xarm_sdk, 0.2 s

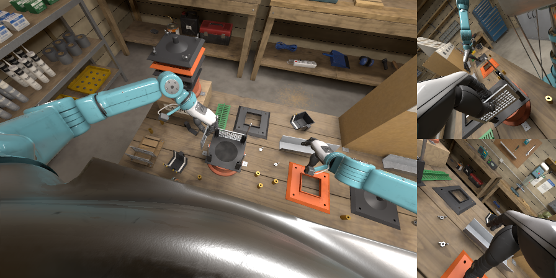R 428 -298 153, 7 1 -100, 99 9 7, 96, tips 15 -12 123, 21 106 124, 4 106 125. L 389 112 233, 0 -4 -100, -1 100 -4, 0, tips 15 -39 124, 25 -53 126, 6 -54 125. Base. Camera 89 17 758, 45 13 -88, 27 -96 0
right.set_servo_cartesian([428.3, -297.9, 153.0, 176.1, -0.1, 95.2])
right.set_gripper_position(850)
right.move_thumb(15.0, -12.0, 123.1)
right.move_index(21.2, 105.6, 124.2)
right.move_middle(4.1, 106.3, 125.3)
left.set_servo_cartesian([389.3, 112.0, 232.9, -177.6, 0.0, -179.4])
left.set_gripper_position(0)
left.move_thumb(15.3, -39.5, 124.3)
left.move_index(24.6, -53.0, 125.7)
left.move_middle(5.9, -54.5, 124.9)
base.move(0.0, 0.0, 0.0)

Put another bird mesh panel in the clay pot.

right.set_servo_cartesian([428.2, -297.8, 153.1, 176.1, -0.1, 95.2])
left.set_servo_cartesian([389.2, 98.1, 230.2, -177.7, 0.0, -180.0])
left.move_thumb(17.9, -52.5, 119.5)
left.move_index(22.5, -46.2, 123.4)
left.move_middle(5.5, -48.7, 122.1)
base.move(0.0, -0.1, 0.0)
